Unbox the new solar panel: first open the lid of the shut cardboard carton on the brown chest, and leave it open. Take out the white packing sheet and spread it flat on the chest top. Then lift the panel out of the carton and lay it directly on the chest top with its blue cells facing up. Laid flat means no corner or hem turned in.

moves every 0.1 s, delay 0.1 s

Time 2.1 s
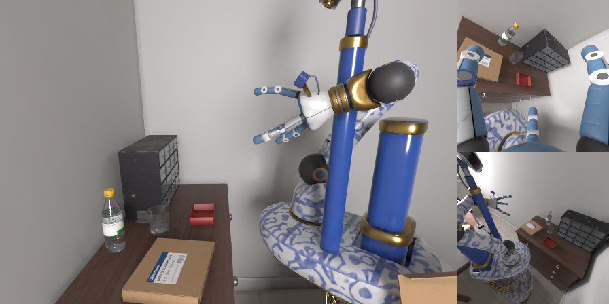C514 R524514390418535545535469588142t500418647i571541647m429541647e623490428

hold
R506496494501497500500e506504501
R514491484503491500500e511506505
R524484474504486501500e515509510
R531479467505482501500
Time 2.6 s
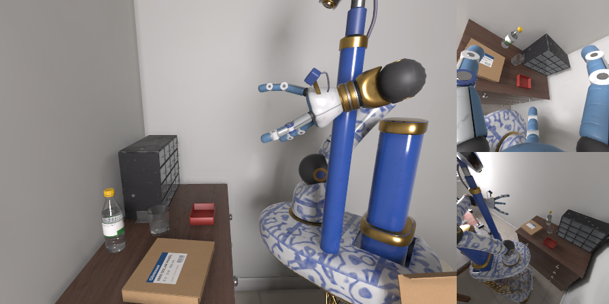C514 R528511385414533539528467590142t500418647i571541647m429541647e625492429

R537476465504480503500
R540474467501480505500
R543472471497481507500e512507524
R545472475494482508500e511508525
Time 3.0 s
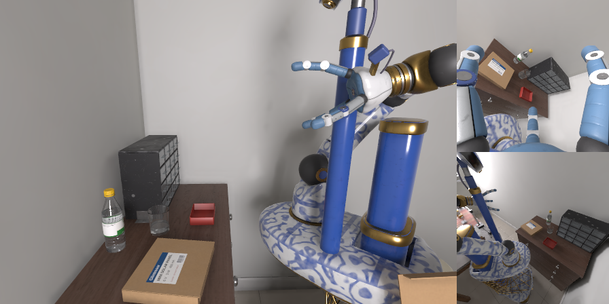C514 R544501371405527514504465594142t500418647i571541647m429541647e631495436

R547472480492483509500e512510525
R549471485491484509500e512513525
R550471490490484509500e511513526
R550472495490485508500e510514527
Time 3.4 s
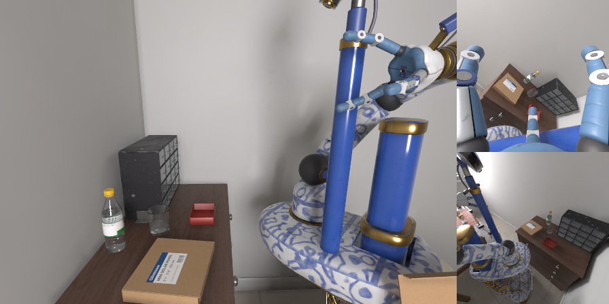C514 R565488363402515487484476596142t500418647i571541647m429541647e635499447

R551472502491485507500e507513529
R552473508492485507500e504513531
R550474516493486506500e501512534
R547474524494487505500e497510535
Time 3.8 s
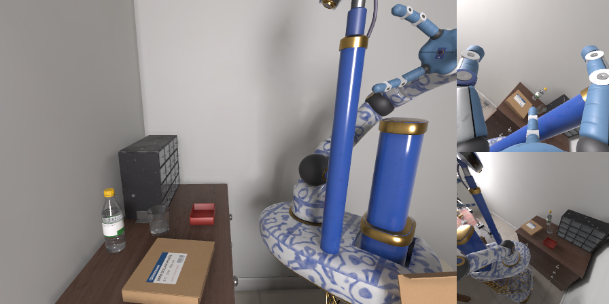C514 R589475366407501463463486592142t500418647i571541647m429541647e637506463

R541474532496488505500e493509536
R535474539497490504500e489509536
R526475545498492504500e486508536
R516476550499495504500e484508535
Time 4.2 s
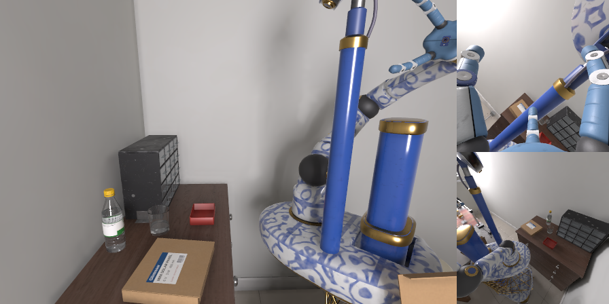C514 R604464382415494448449488585142t500418647i571541647m429541647e632509479

R505477554499497503500e483509533
R496480555500500502500e482509531
R486484555501502501500e482509528
R478488554501504500500e482509526
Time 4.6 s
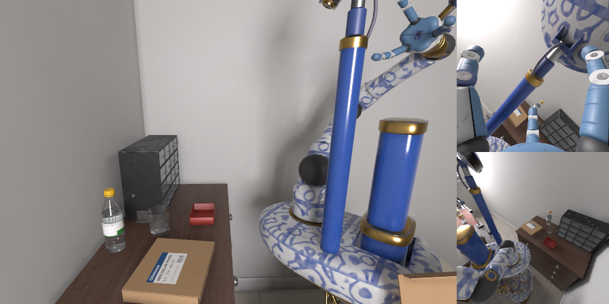C514 R604456402417491446447487584142t500418647i571541647m429541647e626512489

R471493551503506499500e481508523
R464498547505507498500e481507521
R458504541508507496500e480505518
R454509535510507495500e479502515
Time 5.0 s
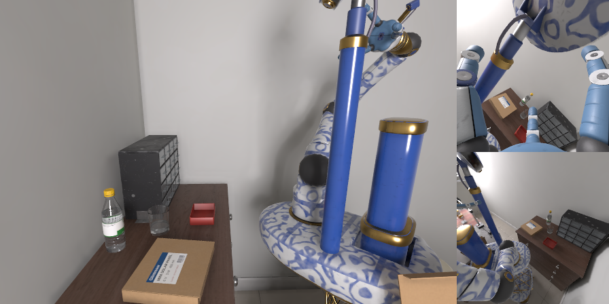C514 R590454422413496450452484586142t500418647i571541647m429541647e617515500

R450515527513507493500e477499513
R448521517517506492500e477496510
R447526508520504491500e476493507
R448529501522502491500e474491504
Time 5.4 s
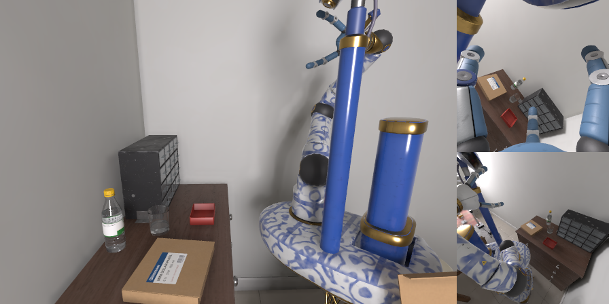C514 R566463432411516458455468583142t500418647i571541647m429541647e603515507

R452530496522500491500e475489502
R459528493520499492500e478489499
R472521494515499494500e485491498
R488510497e494496498
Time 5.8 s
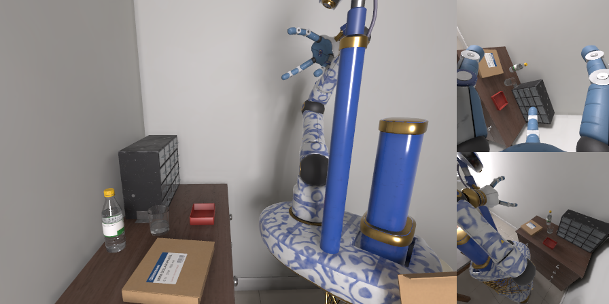C514 R550474430413535464450452572142t500418647i571541647m429541647e595512507

Re499498499
R501500500
hold
hold
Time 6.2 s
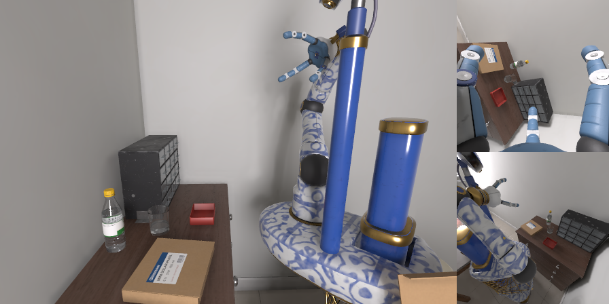C514 R549476429414537465450450570142t500418647i571541647m429541647e594511507

R499500498501501499500
R498501496501502498500e509496495
R496502493501502498500e515495492
R494502491501503497500e518494488
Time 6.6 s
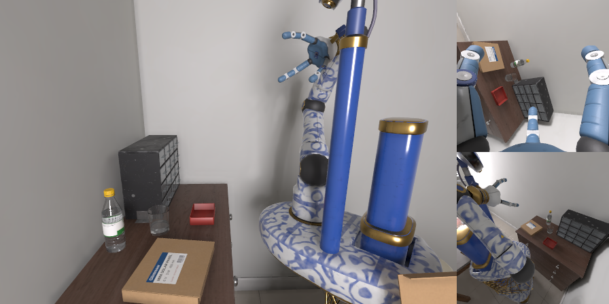C514 R548476428414539467450450571142t500418647i571541647m429541647e597509505

R491503489501504495500e521490483
R487503487501505494500e525488478
R484504487500506493500e527487474
R480504487499507492500e527486469
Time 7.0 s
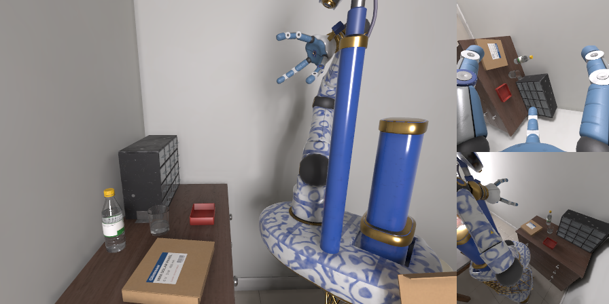C514 R544477423415545473451452573142t500418647i571541647m429541647e604506499

R475504488497508492500e526484464
R469504491495510492500e525484459
R464504496494511492500e522483455
R458503502493512493500e517483451
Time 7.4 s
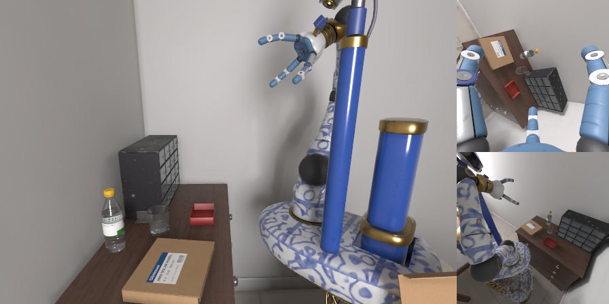C514 R533480419419555482456462581142t500418647i571541647m429541647e616499484

R445510502502506494500e503478451
R435528490521490495500e482474460
R434547476538474495500e467473472
R442558470545464495500e460475479
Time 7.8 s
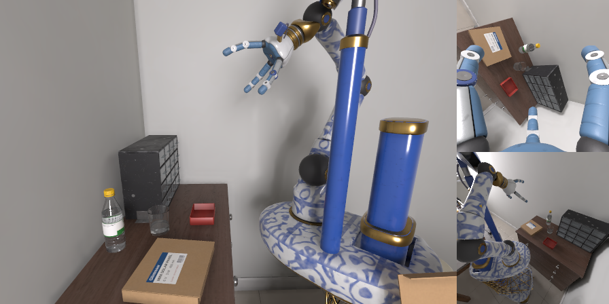C514 R510488416424564490450453573142t500418647i571541647m429541647e616489465

R451564469546460494500e459478480
R458570470545458494500e457481479
R464573471542457493500e457485477
R472575474540456492500e458488476
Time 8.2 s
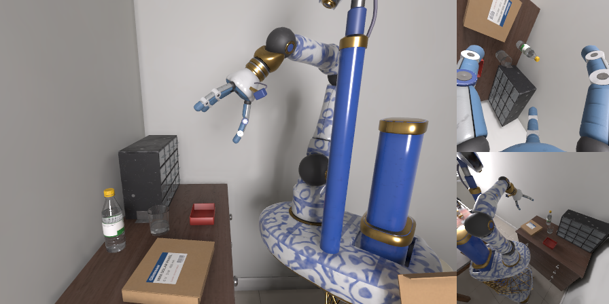C514 R488519401435575496426435485142t500418647i571541647m429541647e595478452

R479576477538455491500e458492475
R486575481535455491500
R492573484532457491500
R498570487528458490500
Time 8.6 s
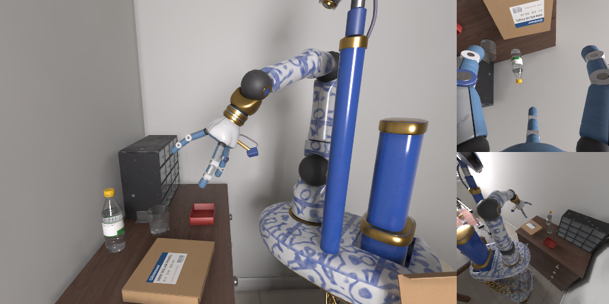C514 R482547394444583499446463424142t500418647i571541647m429541647e582476443

R502565490525461490500
R506559493522464491500
R508552495518467492500
R509545498515471492500
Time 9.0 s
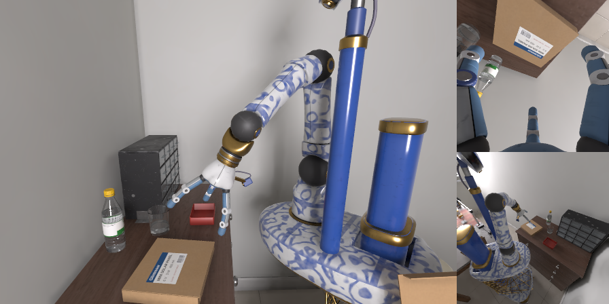C514 R483576390455589503500503400142t500418647i571541647m429541647e565477431

R509537500512476493500
R509530500510480494500
R507523500507485495500
R505515500505490497500
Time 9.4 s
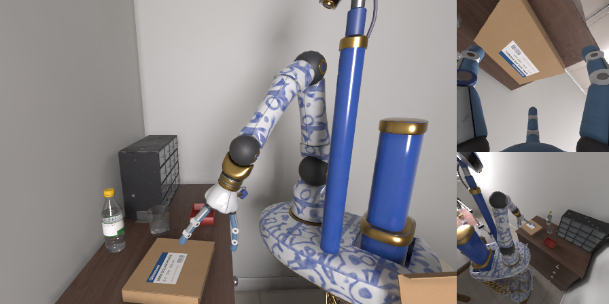C514 R486589390461592505528516405142t500418647i571541647m429541647e560479427

R503508501502495499500
hold
hold
R500499500500500500500
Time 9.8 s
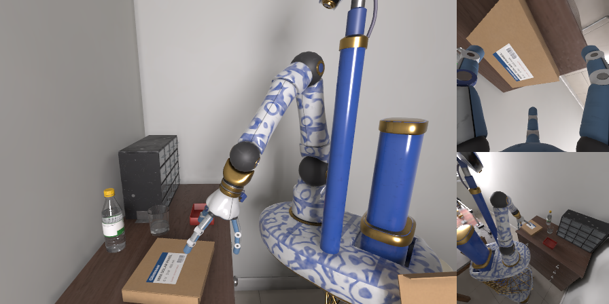C514 R487592391463593505534519408142t500418647i571541647m429541647e558479425

hold
Rt500489495i499500499m491505495
Rt500479488i488493504m486508492
Rt500481487i485491505m486508491
Rt500483487i485491504m487508490
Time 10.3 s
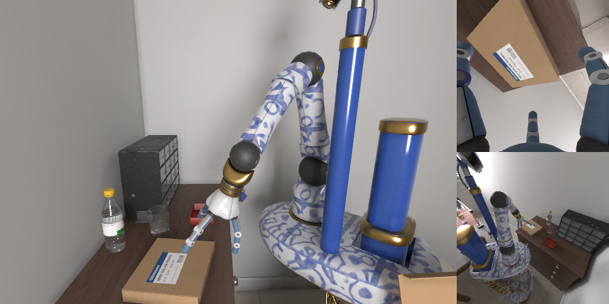C514 R487592391463593505534519408142t500400636i562536650m417548640e558479425

Rt500491492i485491503m489506490
Rt500495496i485491502m490506491
Ri485491501
Ri485491500m497502497
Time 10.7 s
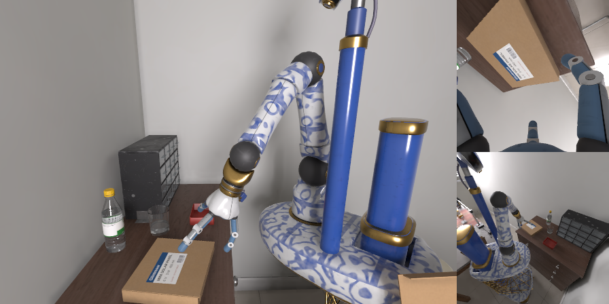C514 R487592391463593505534519408142t500391629i543525653m405555629e558479425

Ri485491499
Ri487492498
Ri490495498
Ri493496497
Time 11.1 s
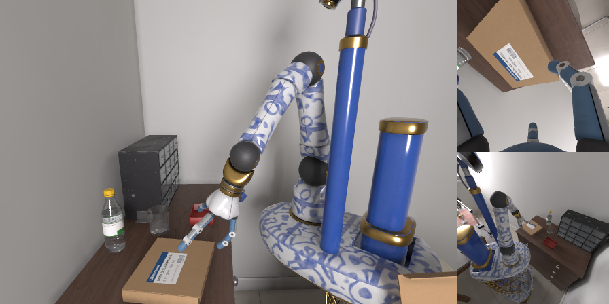C514 R487592391463593505534519408142t500391629i528516651m404555629e558479425

Ri495497497
R500504500i495498497e499501495
R499515502i496498498e493503490
R499526503e486506486
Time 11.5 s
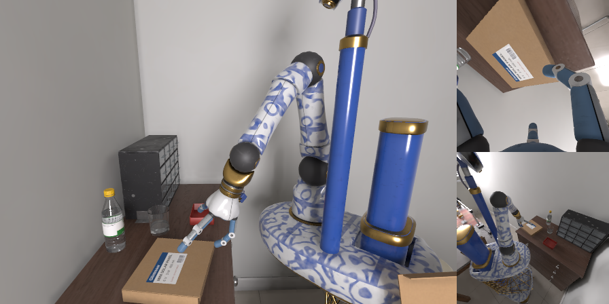C514 R487594391463593505535519408142t500391629i521512647m404555628e557480423

R498533505i499499499e482509483
R498536505e481512479
R498536505e482514475
R498534505e484515473
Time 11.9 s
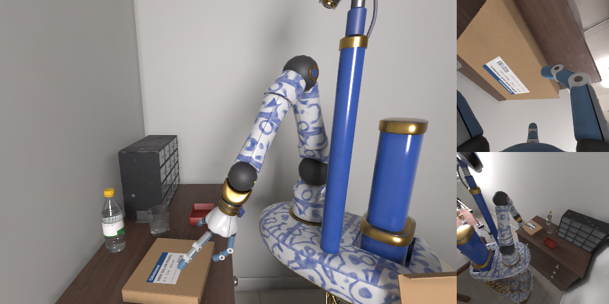C514 R486609393463593505535519408142t500391629i520511647m404555628e549485414

R496531505e485516473
R493524505e487515478
R491510503500500500500e491508492
R490497502e494500506
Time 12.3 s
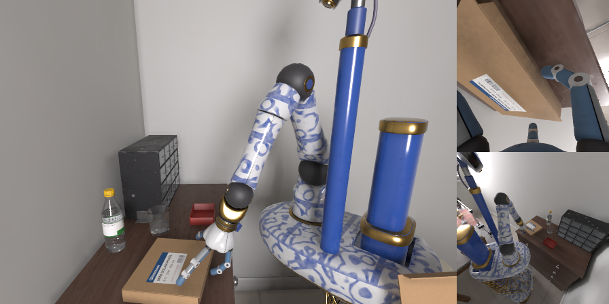C514 R484619394463593505534519408142t500391629i520511647m404555628e545490406

R493486501e499494516
R495480501e504490520
R496477501i497498499
R493475501500500501500i495498499
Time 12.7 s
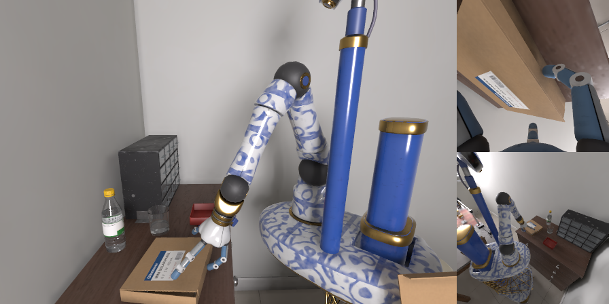C514 R481613395463593505535519408142t500391629i522512647m404555628e544488411

R490471502500500502500i493497498
R487467502500500502500i492496498
R484461503501500503500
R479457503501500503500i498498499
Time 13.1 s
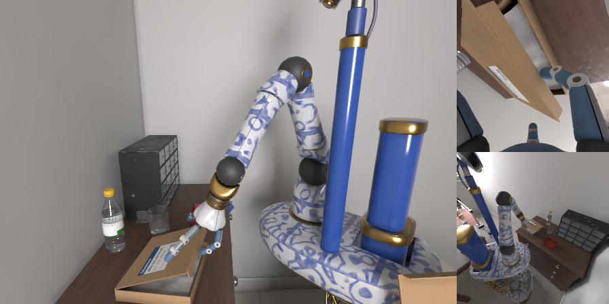C514 R476598395460591505534520408142t500391629i516510646m404555628e549482422

R475457504500500503500i502500500
R471459504500500503500i507502501
R467462505501500503500i508504501
R463467506501500503500i503502501
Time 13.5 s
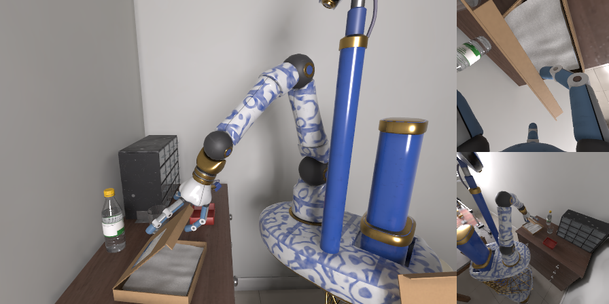C514 R466582397457590506533522408142t500391629i520510646m404555628e551481426

R459472507500500504500i499500500
R456477507500500504500
R453483508501500504500
R451490508
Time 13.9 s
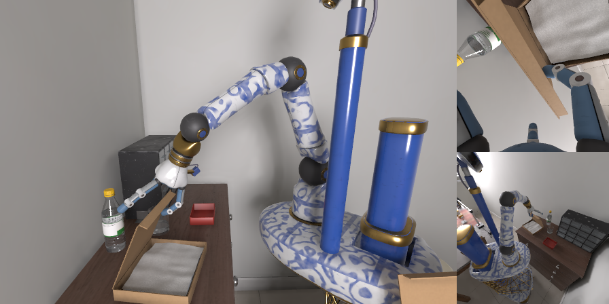C514 R446570399452588506532524408142t500391629i521511647m404555628e543484427

R450497508500500502500
R450503509500500502500
R451511508e464525495
R454515507e465528495
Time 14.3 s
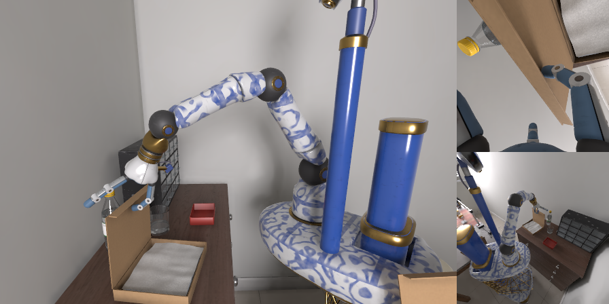C514 R425571402451587507532525409142t500391629i520511647m404555628e528493425

R461516506
R471514506
R485508503
hold
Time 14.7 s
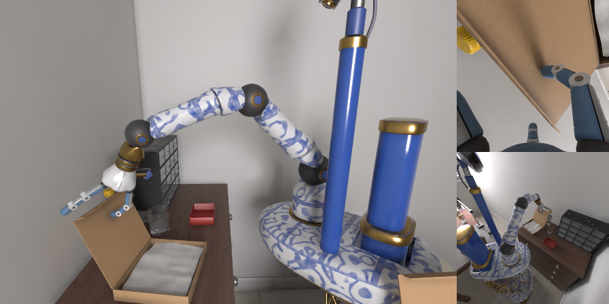C514 R412577404451587507532525409142t500391629i520511647m404555628e518502425

hold
hold
R510494498
R522487496
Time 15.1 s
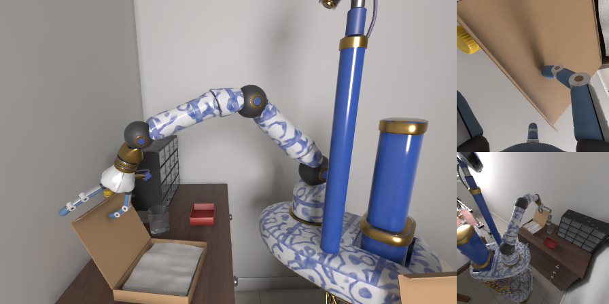C514 R413576404451587507532525409142t500391629i520511647m404555628e519501425

R535482494
R542484493
R548491494
R552499499
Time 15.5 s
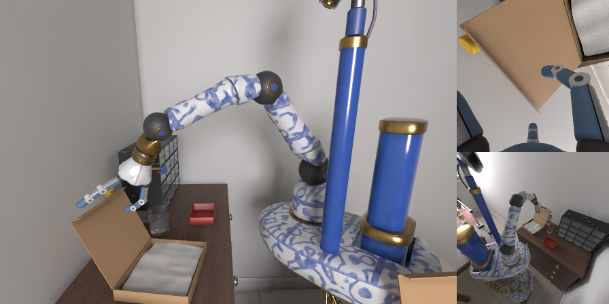C514 R430570402450586506531525408142t500391629i520511647m404555628e533490426

R548507515500499498500
R539513532500498496500
R530516545500497495500
R524516549499497495500
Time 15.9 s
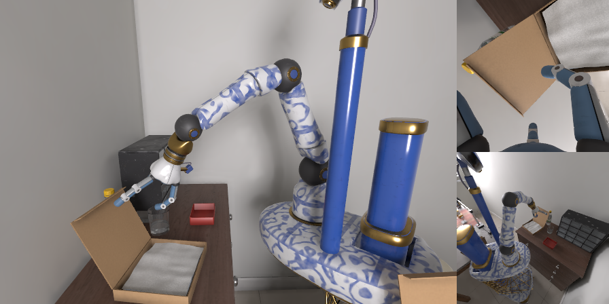C514 R447575413452588505535524409142t500391629i520511647m404555628e545482432

R521516550499497495500
R520516551500497495500
R520516551500498496500
R520515551500498496500
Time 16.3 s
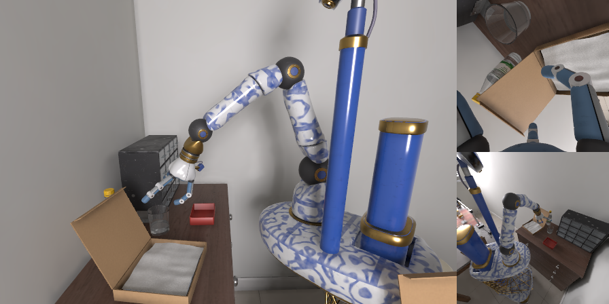C514 R454581432457590503540522411142t500391629i520511647m404555628e548481439

R520516551500497496500
R519516551500497496500
R519516549500497496500
R519515547500497496500e498502517
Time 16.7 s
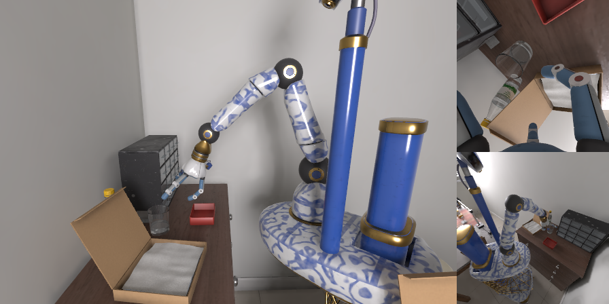C514 R461588454462592501544519412142t500391629i520511647m404555628e550481447

R516512540500498497500e498503514
R512509530500498498500
R507505517
hold
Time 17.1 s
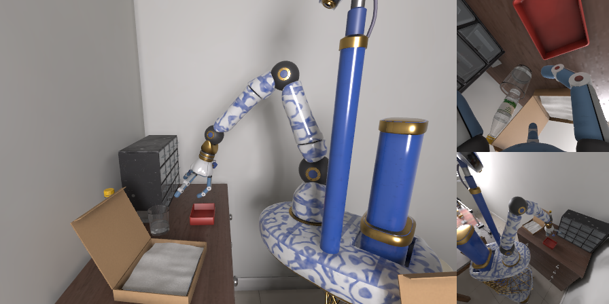C514 R467593469465594499548517414142t500391629i520511647m404555628e549482454

hold
hold
R500511501
R501524501
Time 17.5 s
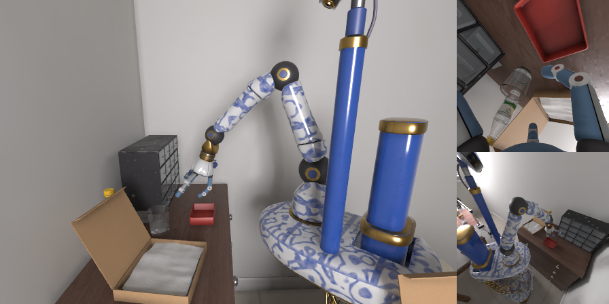C514 R467593470465594499548517414142t500391629i520511647m404555628e549482454

R501532501
R502533501
R502534501500501500500
R502533500
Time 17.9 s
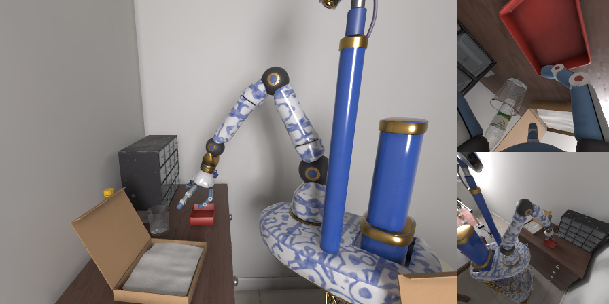C514 R468606470466594499548517414142t500391629i520511647m404555628e542485459

R501527495
R501519488
R500509483
R500503481
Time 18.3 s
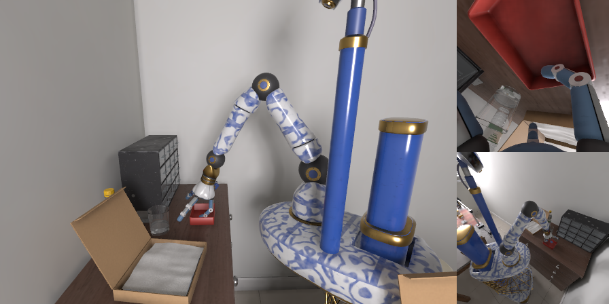C514 R468617466466594500547517414142t500391629i520511647m404555628e534490460

R500500481
R500500480
R500499481
R500499483
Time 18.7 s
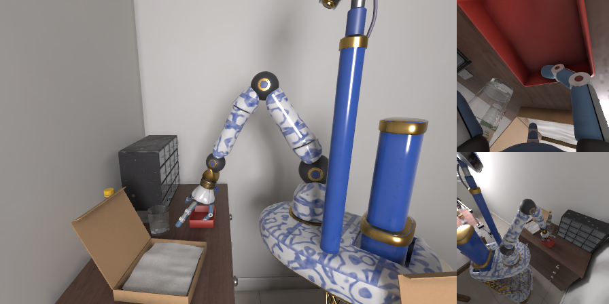C514 R468617459466594500547517413142t500391629i520511647m404555628e533490455

R500500490
hold
hold
hold
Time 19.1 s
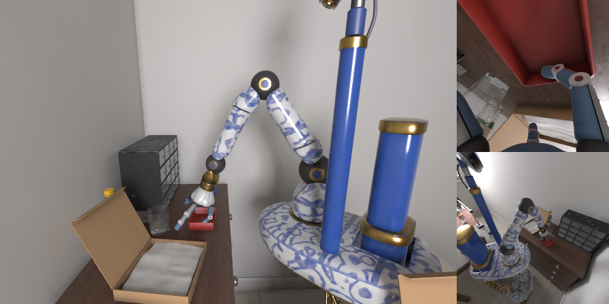C514 R468617455466594500547517413142t500391629i520511647m404555628e533489452

R500488502t500519513i516510500m525485517
R500476502t500536518i521513500m532481518
R499467499500500499500t500535514m530483513
R497465493500501497500t500522506m519489505
R492472477500502494500t500511501m513492501
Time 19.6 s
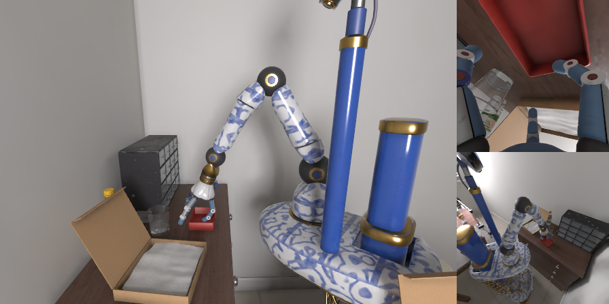C514 R468607455466594500547517413113t500426646i539523647m436537646e541484448

R488482461499503491500t500507500m511493500e495500470
R485490451499504489500t500508500m510494500e486505471
R485493448499504489500t500511500m511494500
R486493450499504489500t500512500m510495500
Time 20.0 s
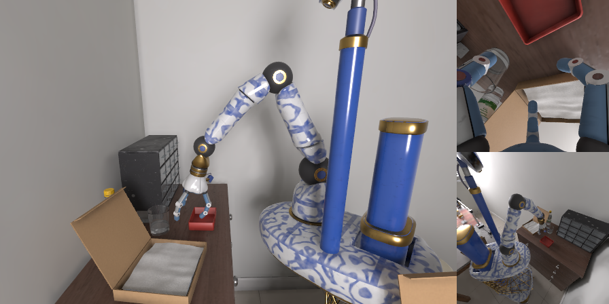C514 R464600441477597500545511411098t500436647i541524647m448529646e539485439

R486493450499504489500t500511500m505498500
R486494452499504490500t500499500m501500500
R487495456499503491500t500503500i491495499m509495499
R490496467499502493500t500502500i501500500m502499500
